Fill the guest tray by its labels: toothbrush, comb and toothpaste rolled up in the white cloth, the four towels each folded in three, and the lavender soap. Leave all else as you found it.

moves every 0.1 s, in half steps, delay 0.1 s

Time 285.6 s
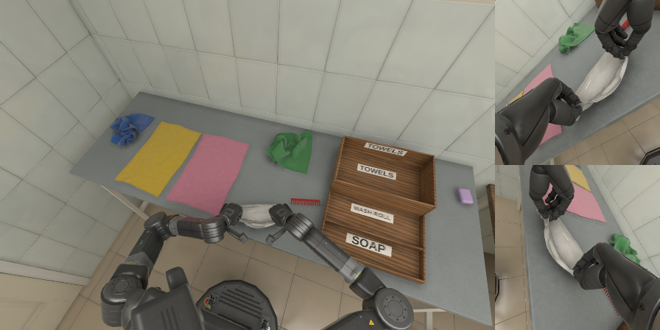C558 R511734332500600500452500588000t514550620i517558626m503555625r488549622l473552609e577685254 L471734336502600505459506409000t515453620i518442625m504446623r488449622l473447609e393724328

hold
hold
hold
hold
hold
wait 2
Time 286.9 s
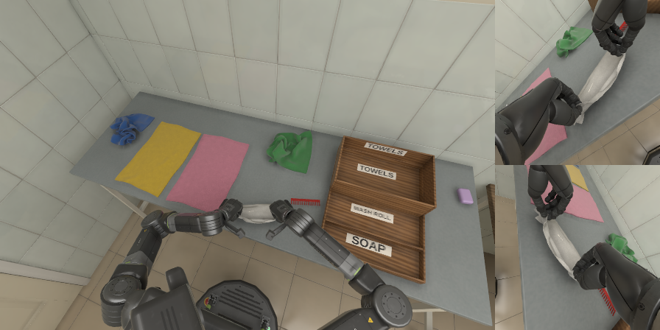C558 R512730336500600500454500589000t514550620i517558626m503555625r488549622l473552609e576684256 L471730341502600504451504413000t515453620i518442625m504446623r488449622l473447609e390722329

R504478520500506500500 L496480520498514501500
R503478518 L496480520496514501500
R503480518502504499500 L496480522496514501500
R504478520502504499500 L496480522498514501500
R504478520500506500500 L496482520498512501500
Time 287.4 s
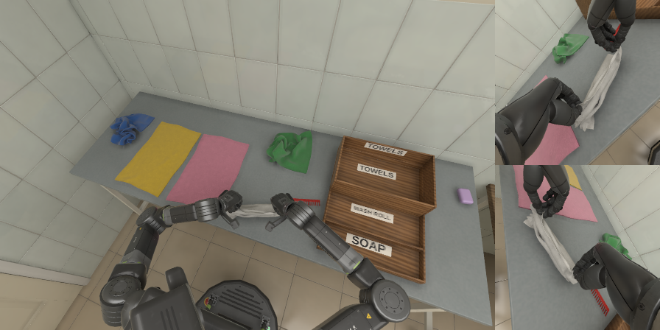C558 R514725342500600500458500591000t514550620i517558626m503555625r488549622l473552609e575681260 L470726347500600501440501420000t515453621i518442625m504446624r488449622l473447609e387717331

R504484520498504501500 L498486521498508501500
R507492521496504501500 L503492524496504501500
R508494520494504502500 L506494525494502502500
R507494521494504502500 L505494524494502502500
R507494521494504502500 L505494524494502502500
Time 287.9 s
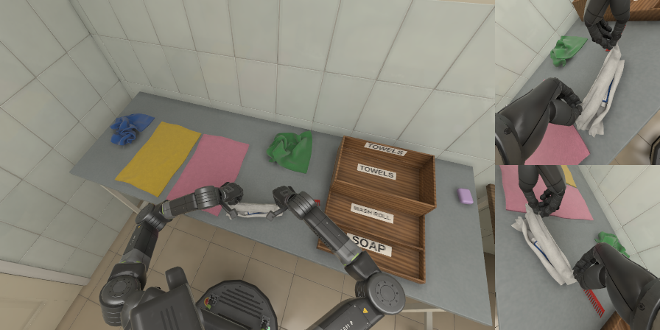C558 R515723347499600496461503592000t514550620i517558626m503555625r488549622l473552609e573680263 L471724352499600497436497423000t515453621i518442625m504446624r488449622l473447609e388715333

R507494521494504502500 L505494524494502502500
R507494521494504502500 L505494524494502502500
R508494520494504502500 L505494524494500502500
R508494520496504501500 L505492524494500502500e509482510
R508492520496504501500 L505494524494502502500
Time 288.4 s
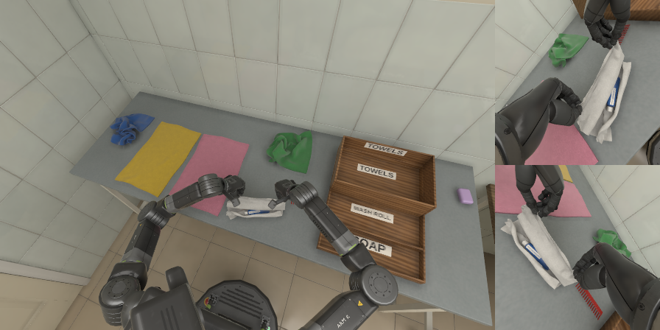C558 R517722353497600491465507593000t514550620i517558626m503555625r488549622l473552609e570679268 L473723359497600491435491424000t515453621i518442625m504446624r488449622l473447609e391712334

R507492521494504502500 L505494524496502501500
R507494521494504502500 L505496524496502501500
R509502522494504500500 L506500525495500504500
R509508522496504499500e485496519 L506506525495500504500
R508510520496504501500 L507510523496500501500
